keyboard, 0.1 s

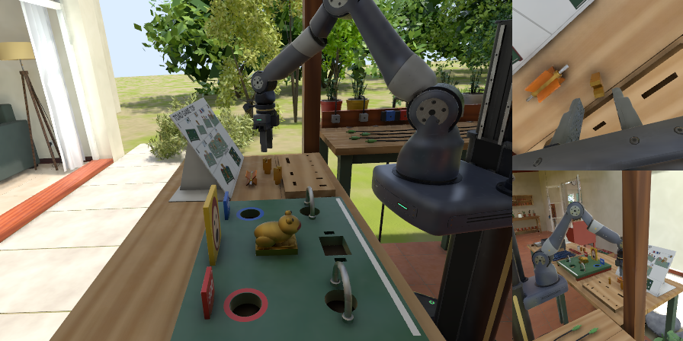R 24 289 1037, 0 100 -1, 40 1 92, 41. Base. Camera 393, -2 34 94, 100 5 0

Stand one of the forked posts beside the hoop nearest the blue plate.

> d1 f1 x3
